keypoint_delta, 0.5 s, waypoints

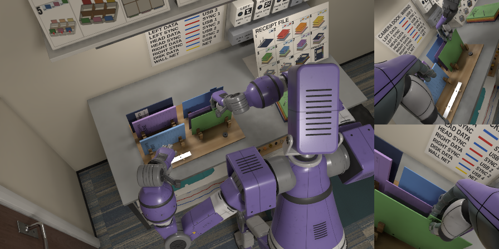R 83 1268 737, -9 100 -1, -41 -3 91, 3, tips 15 39 122, 23 57 125, 6 57 124, -10 40 65. L -106 1131 417, 0 100 0, -23 0 -97, 96, tips 15 12 123, 21 -106 124, 4 -106 125, -13 -107 122. Base. Camera 1432, -3 89 46, 100 4 0

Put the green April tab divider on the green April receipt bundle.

R500500501503500494497500507t500495502i500502501m500502501r500500501 L500500500 B500500500
